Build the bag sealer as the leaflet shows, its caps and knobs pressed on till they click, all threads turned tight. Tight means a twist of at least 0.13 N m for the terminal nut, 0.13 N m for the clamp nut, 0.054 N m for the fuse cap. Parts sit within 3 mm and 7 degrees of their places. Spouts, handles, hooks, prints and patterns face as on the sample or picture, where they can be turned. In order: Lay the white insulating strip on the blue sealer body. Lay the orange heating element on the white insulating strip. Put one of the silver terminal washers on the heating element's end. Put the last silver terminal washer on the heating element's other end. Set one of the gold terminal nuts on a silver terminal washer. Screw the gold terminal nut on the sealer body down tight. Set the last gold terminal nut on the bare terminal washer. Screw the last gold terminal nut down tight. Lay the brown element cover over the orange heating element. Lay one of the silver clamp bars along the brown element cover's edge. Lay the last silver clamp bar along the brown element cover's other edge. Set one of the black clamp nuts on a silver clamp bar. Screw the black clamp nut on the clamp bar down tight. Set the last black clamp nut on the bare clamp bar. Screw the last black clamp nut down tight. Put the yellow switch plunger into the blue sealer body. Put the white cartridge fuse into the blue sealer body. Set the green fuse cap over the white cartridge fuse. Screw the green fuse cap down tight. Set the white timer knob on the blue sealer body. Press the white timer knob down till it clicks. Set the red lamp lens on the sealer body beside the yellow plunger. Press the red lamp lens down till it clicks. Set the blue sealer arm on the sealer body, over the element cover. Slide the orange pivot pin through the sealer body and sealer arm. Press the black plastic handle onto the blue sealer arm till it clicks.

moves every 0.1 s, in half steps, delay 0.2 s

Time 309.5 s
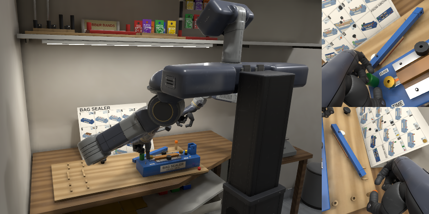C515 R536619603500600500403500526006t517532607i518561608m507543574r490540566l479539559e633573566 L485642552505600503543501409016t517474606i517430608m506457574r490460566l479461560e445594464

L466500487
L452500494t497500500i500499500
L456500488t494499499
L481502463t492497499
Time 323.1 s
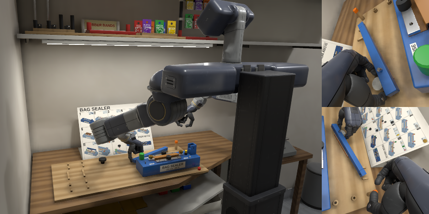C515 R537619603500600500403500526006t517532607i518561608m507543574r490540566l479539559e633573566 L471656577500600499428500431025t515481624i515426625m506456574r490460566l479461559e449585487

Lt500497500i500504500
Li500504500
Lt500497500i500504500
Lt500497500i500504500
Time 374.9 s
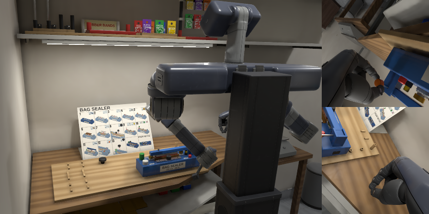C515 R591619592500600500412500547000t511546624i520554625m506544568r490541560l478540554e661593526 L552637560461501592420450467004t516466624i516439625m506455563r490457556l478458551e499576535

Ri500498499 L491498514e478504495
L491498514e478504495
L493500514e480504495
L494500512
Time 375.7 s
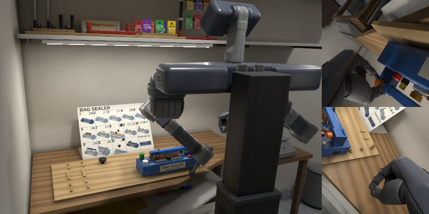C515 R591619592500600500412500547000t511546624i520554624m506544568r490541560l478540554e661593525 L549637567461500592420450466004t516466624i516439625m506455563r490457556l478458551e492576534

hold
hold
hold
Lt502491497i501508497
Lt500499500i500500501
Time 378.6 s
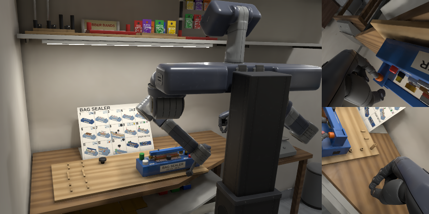C515 R591619592500600500412500547000t511546624i520554624m506544568r490541560l478540554e661593525 L546634564461501592420450467014t515474624i515433625m507456574r490460566l479461559e489575534

L498500496
L502498488
L507496476e514504503
L511488464
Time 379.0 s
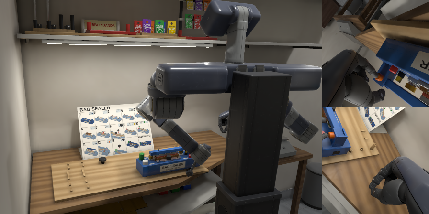C515 R591619592500600500412500547000t511546624i520554624m506544568r490541560l478540554e661593526 L546634563461501592420450467015t515474624i515433625m507456574r490460566l479461559e489575534

L518474457
L518462455
L509474470
L502492490
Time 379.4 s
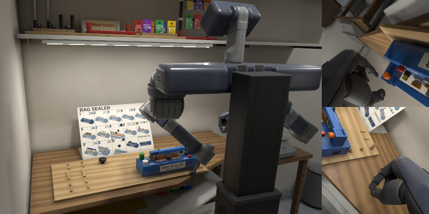C515 R591619592500600500412500547000t511546624i520554624m506544568r490541560l478540554e661593526 L549630556461501592420450467015t515474624i515433625m507456574r490460566l479461559e492576534

hold
hold
hold
Lt500504501i500494501m499500504
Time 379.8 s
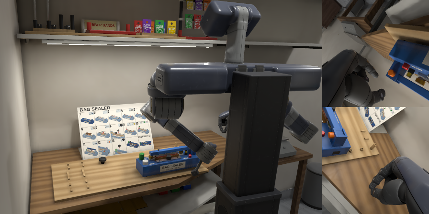C515 R591619592500600500412500547000t511546624i520554624m506544568r490541560l478540554e661593526 L550628554461501592420450467015t515474624i515433625m507456574r490460566l479461559e494577534

Lt500516502i500482502m499498521
Lt500529501i503471501m498478542
L498498498t500533498i506470498m499445545
Lt500524496i506479496m500446528
Li506490498m502459509
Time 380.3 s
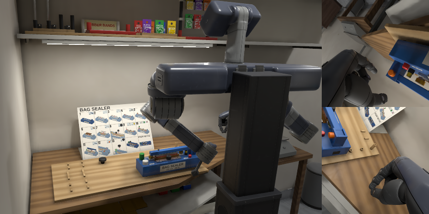C515 R591619592500600500412500547000t511546624i520554624m506544568r490541560l478540554e661593526 L550628553461500592420450467039t515488627i516415628m505454597r490460566l479461559e494577534

Lm502482500
hold
hold
L490484498494494498500
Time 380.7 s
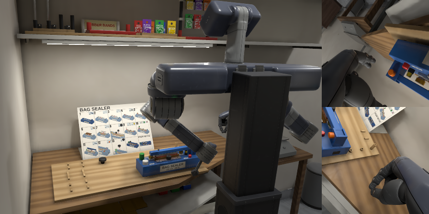C515 R591619592500600500412500547000t511546624i520554624m506544568r490541560l478540554e661593526 L550628554461500592420450467096t515512623i523394624m506396626r490460566l479461559e494577534

L480464501488486494500
L460460505482480489500
L442468508480476489500e436474492
L432476509480474487500e428474485
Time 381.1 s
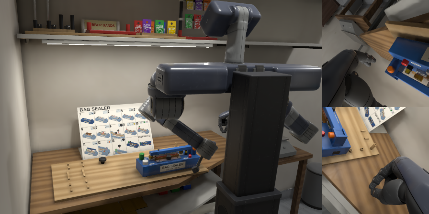C515 R591619592500600500412500547000t511546624i520554624m506544568r490541560l478540554e661593526 L548625554457506590421450465096t515512623i524394624m507394625r490460566l479461559e490575534

L430482511481474485500
L428488511481474485500
L428492511481474483500
L428496511481474483500
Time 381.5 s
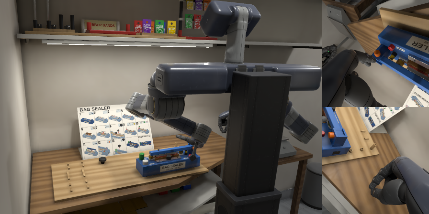C515 R591619592500600500412500547000t511546624i520554624m506544568r490541560l478540554e661593526 L534620556442524578423452458096t515512623i524394624m507394625r490460566l479461559e475570530

L426498511483476481500e426480447
L426500511485474481500
L426500511485474481500
L426502511485474479500
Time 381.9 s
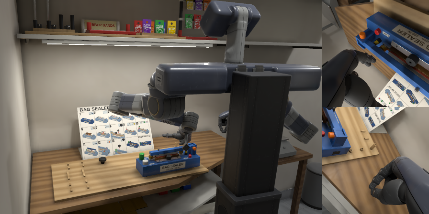C515 R591619592500600500412500547000t511546624i520554624m506544568r490541560l478540554e661593526 L517620558433543561426455450096t515512623i524394624m507394625r490460566l479461559e457567520

L426504511487474477500
L425506513489476478500e451488430
L425506513489476478500
L426506511489474478500
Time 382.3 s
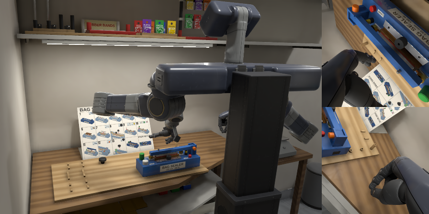C515 R591619592500600500412500547000t511546624i520554624m506544568r490541560l478540554e661593526 L500621560431560541430460440096t515512623i524394624m507394625r490460566l479461559e444565505

L426508511491474478500
L424510511493474476500
L424512511493474476500
L426512511495476476500e488502454
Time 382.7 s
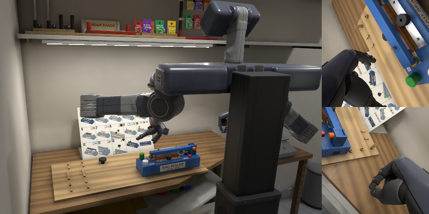C515 R591619592500600500412500547000t511546624i520554624m506544568r490541560l478540554e661593526 L484623563437574522437467430096t515512623i524394624m507394625r490460566l479461559e436564491

L426514511497476476500e492504460
L424516509497474476500e493512462
L426516509499474476500e497520466
L428518509501476476500e499520470
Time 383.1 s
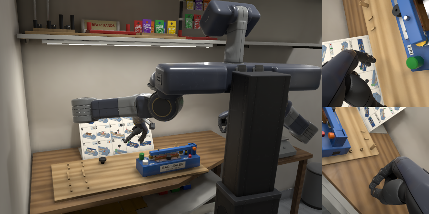C515 R591619592500600500412500547000t511546624i520554624m506544568r490541560l478540554e661593525 L467627565449586507446475420096t515512623i524394624m507394625r490460566l479461559e433565479

L428520507501476474500e501520474
L426522509501474474500e505526482
L426526509503474476500e507530486
L430530507505474476500e508532490
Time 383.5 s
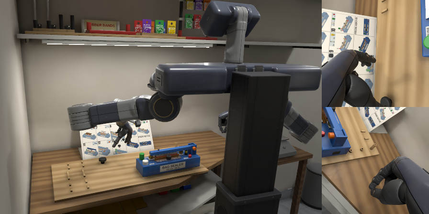C515 R591619592500600500412500547000t511546624i520554624m506544568r490541560l478540554e661593526 L451632567467594498458484411096t515512623i524394624m507394625r490460566l479461559e433569472

L434532506507474476500e510536494
L440534506507476478500e512536498
L450538502507480480500e514538503
L468534501507484484500e512532502
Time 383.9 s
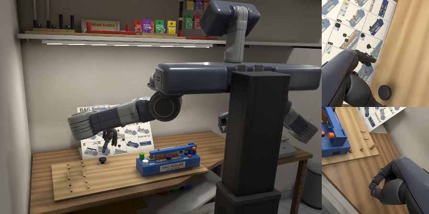C515 R591619592500600500412500547000t511546624i520554624m506544568r490541560l478540554e661593525 L436638569487599496475493403096t515512623i524394624m507394625r490460566l479461559e434576470

L484528499504488490500
L494518500502492496500
hold
hold
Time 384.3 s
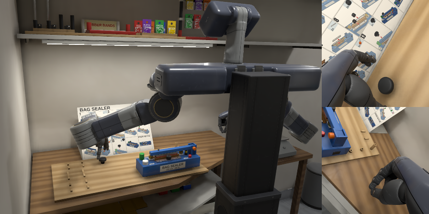C515 R591619592500600500412500547000t511546624i520554624m506544568r490541560l478540554e661593526 L428646570500600499487499401096t515512623i524394624m507394625r490460566l479461559e437583469

hold
hold
L502498498
L504498498
hold
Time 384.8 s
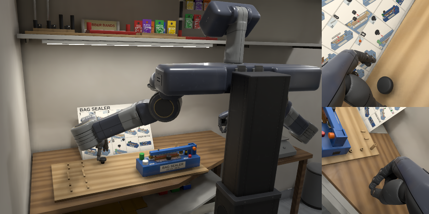C515 R591619592500600500412500547000t511546624i520554624m506544568r490541560l478540554e661593526 L428647570500600500489500401096t515512623i524394624m507394625r490460566l479461559e437584469

hold
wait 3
L502500498t500487502i500510501m500507500
L502502498t500482502i500516501m500512500
L502504498t500484501m500512500
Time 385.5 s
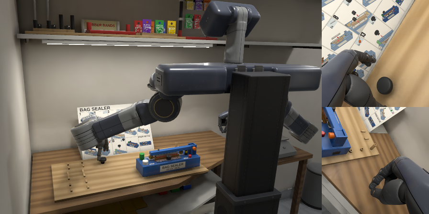C515 R591619592500600500412500547000t511546624i520554624m506544568r490541560l478540554e661593526 L428647570500600500489500401096t515512623i524395624m507394625r490460566l479461559e437584469

L500504498t500488500i500512500m500512500
L500504498t500495500i500511500m500512500
Ri500499500 L502504498t500493500i500505500m500512500
L502504498i500505500m500505500
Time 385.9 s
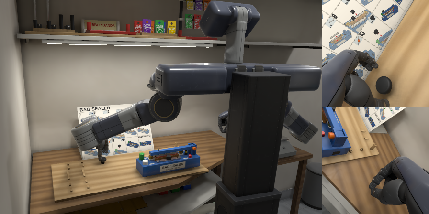C515 R591619592500600500412500547000t511546624i520554624m506544568r490541560l478540554e661593526 L428648570500600500489500401067t515493624i524413625m506409625r490460566l479461559e437584470

L500504500i500502500m500504500
L500504500t500497500i500503500
L500504498t500499500i500501500
L500504498t500495500i500503500m500503500
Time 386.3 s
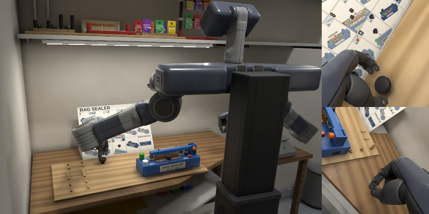C515 R591619592500600500412500547000t511546624i520554625m506544568r490541560l478540554e661593526 L428650570500600500489500401054t515487624i524419625m506418625r490460566l479461559e438585470

L500504498t500501500i500499500m500501500
L502502498t500501500i500499500
L502504500502502498500
L502512500
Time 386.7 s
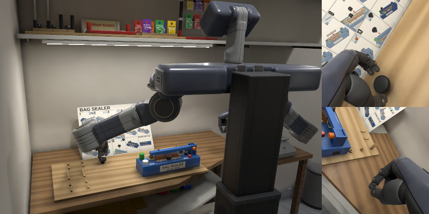C515 R591619592500600500412500547000t511546624i520554625m506544568r490541560l478540554e661593526 L428651570500600500489500401050t515485624i524421625m506420625r490460566l479461559e438586470

L502518498500500500500
hold
L500502498
hold
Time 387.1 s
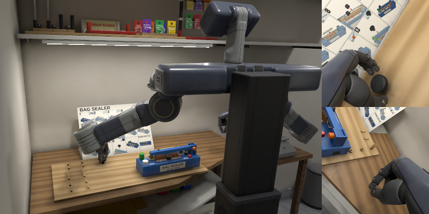C515 R591619592500600500412500547000t511546624i520554625m506544568r490541560l478540554e661593526 L428654571501600500488500401052t515487624i524420625m506420625r490460566l479461559e439587470

L502498498
Ri499498499 Lt500496500i500504500m500504500
Lt500495500i500505500m500505500
Lt500495500i500505500m500505500
Ri500498499 Lt500495500i500505500m500505500
Lt500496500i500505500m500505500
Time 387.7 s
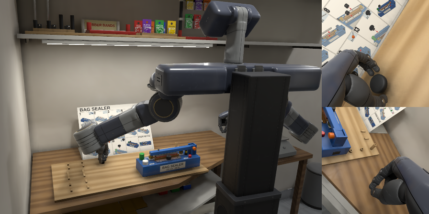C515 R591619592500600500412500547000t511546624i519554625m506544568r490541560l478540554e661593526 L428654571500600500488500401046t515484625i524423625m506423625r490460566l479461559e439588471

Lt500496500i500505500m500505500
Lt500496500i500505500m500505500
Lt500500499i500505500m500502500
Lt500499500i500501500
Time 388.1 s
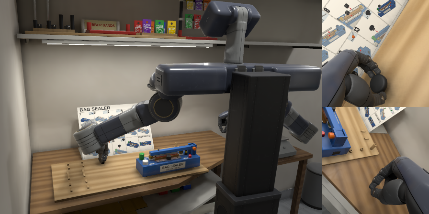C515 R591619592500600500412500547000t511546624i519554624m506544568r490541560l478540554e661593526 L428654571500600500488500401036t515479625i524429625m506429625r490460566l479461559e439588471

Ri500499500 Lt501483496i499507498m500507497r500500499l500500499
Lt503466490i498513496m499514494r500500497l500500497
Lt505457482i498520493m499520491l501500497
Lt505460483r500500497
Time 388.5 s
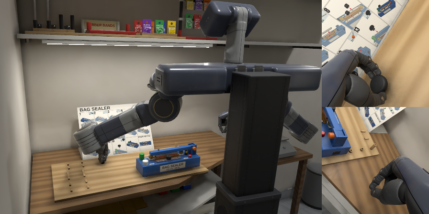C515 R591619592500600500412500547000t511546624i519554624m506544568r490541560l478540554e661593526 L428654571500600500488500401033t515479624i524431625m506431625r490460565l479461559e439587471

L500496498t505460483i497521493m500521492r500500497l501499498
L502492498m499521491l500500498
L512476496500492500500r500500497l500500498
L526460493500484500500m499521491r500500497l500500498e487472481
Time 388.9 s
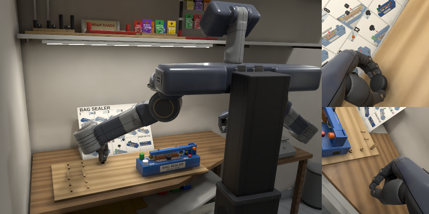C515 R591619592500600500412500547000t511546624i519554625m506544568r490541560l478540554e661593526 L428654570500600500488500401029t515475624i525432625m506431625r490460562l479460556e439587471

L550450488500474500500
L575450483500468500500t504460483r500499498l500499498
L589454481500464500500
L591458481500462500500
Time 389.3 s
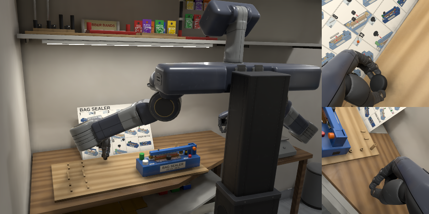C515 R591619592500600500412500547000t511546624i519554625m506544568r490541560l478540554e661593525 L434646569500600500500500400029t515476624i524432625m505431625r490460558l479460553e437582466

L591460483500462498500r499499499l500499499
L591462483500462498500
L593464481498462500500e512524546
L593466479498462500500r500499499e516520563
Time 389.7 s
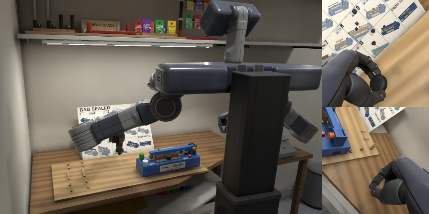C515 R591619592500600500412500547000t511546624i519554625m506544568r490541560l478540554e661593525 L454637565500600500527500404029t515476624i524432625m505431625r490459557l479459552e437584464

L593468481500462500500e521522575
L593470481500462500500e531520589
L591472481498464500500e540518598
L589474481498466500500e550518598
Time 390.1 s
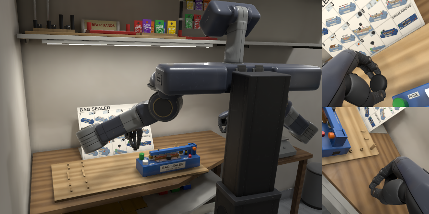C515 R591619592500600500412500547000t511546624i519554625m506544568r490541560l478540554e661593526 L475629561500600501554501416029t515476624i524432625m505431625r490458556l478458551e441589476

L577482483498470500500e553516586
L563488486498476500500e547508570
L546494490498482500500e530492555
L530498491500488500500e512478542
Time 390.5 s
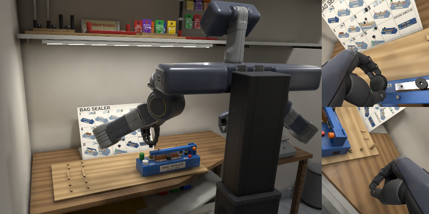C515 R591619592500600500412500547000t511546624i519554625m506544568r490541560l478540554e661593526 L494624558500600501574501433029t515476624i524432625m505431625r490458556l478458551e451593496

L512498494500494500500e503482522
L502498496e500492506
L500500498
hold
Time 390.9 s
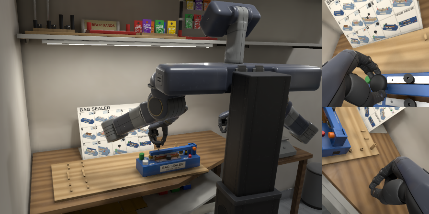C515 R591619592500600500412500547000t511546624i519554625m506544568r490541560l478540554e661593526 L501623556500600500580501440029t515476624i524432625m505431625r490458556l478458551e455590505

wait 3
L498500498
hold
hold
Lt503460483i497522493r500499500
hold
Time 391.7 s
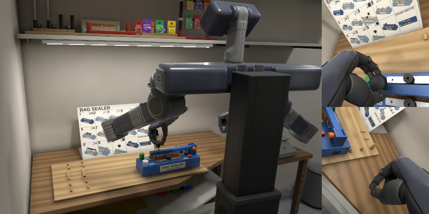C515 R591619592500600500412500547000t511546624i519554625m506544568r490541560l478540554e661593525 L501623557500600500580500440029t515476624i524432625m505431625r490458556l478458551e455590505

L500502494
L502506490
L502506492
Ri500498499
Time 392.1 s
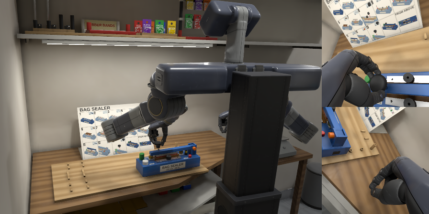C515 R591619592500600500412500547000t511546624i519554625m506544568r490541560l478540554e661593525 L501624556500600500580500440029t514476624i523432625m505431625r490457556l478458551e455590505

L500500496
hold
hold
L498500502
L498500504
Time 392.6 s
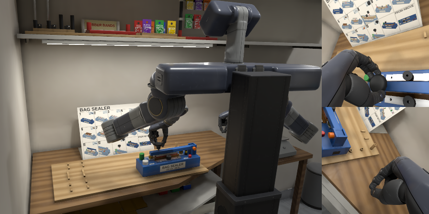C515 R591619592500600500412500547000t511546624i519554624m506544568r490541560l478540554e661593525 L501624555500600500580500440029t514476624i523432625m505431625r490457556l478458551e456591505

hold
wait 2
L498500498
L498502498
L498506498
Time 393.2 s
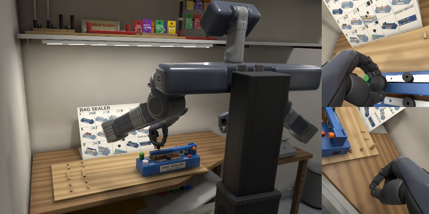C515 R591619592500600500412500547000t511546624i519554624m506544568r490541560l478540554e661593525 L501624556500600500580500440029t514476624i523432625m505431625r490457556l478458551e456591505

L498508498
L500508498
L500512498
L498514498
